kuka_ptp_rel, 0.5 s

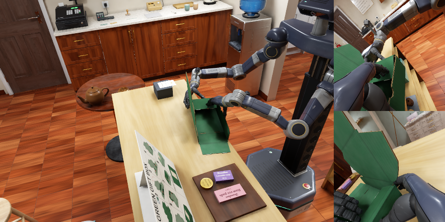R joints 59 46 -52 60 104 -71 -2, 570 -262 59, -6 93 -36, 100 4 -5, 96, tips 15 -12 123, 21 106 124, 4 107 125, -12 107 122, -28 105 102. L joints 5 54 -52 73 71 -67 -37, 500 -128 58, 2 -21 -98, -11 97 -21, 96, tips 15 12 123, 21 -106 124, 4 -107 125, -13 -107 122, -28 -104 102. Torso joints 557. Base. Camera 1141 833 914, -26 -76 -60, -93 37 -7

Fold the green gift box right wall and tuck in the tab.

R: PTP_REL {A1 0.20, A2 -1.08, A3 -0.21, A4 1.66, A5 -0.91, A6 1.43, A7 1.06}
L: PTP_REL {A1 -5.04, A2 2.64, A3 -1.39, A4 -6.24, A5 -0.93, A6 -0.68, A7 -0.51}
L: GRIP(95.4)
